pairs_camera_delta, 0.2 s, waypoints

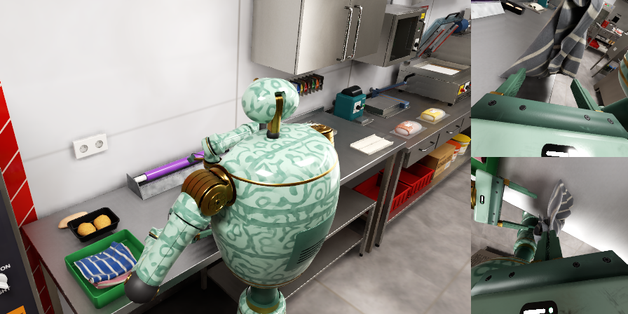R -93 138 1502, -6 86 51, 11 -51 86, 3. L -139 275 1517, 62 -4 78, 77 22 -60, 90. Base. Camera 1105, 3 -88 -48

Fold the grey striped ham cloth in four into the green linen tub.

R: position x=-2 y=-1 z=-4 rotation rx=-0.2 ry=+3.4 rz=+1.8 grip=+1 | L: position x=-3 y=+2 z=-7 rotation rx=+0.0 ry=-1.8 rz=-1.0 | base forward=+0 left=+0 turn_left=+0.0
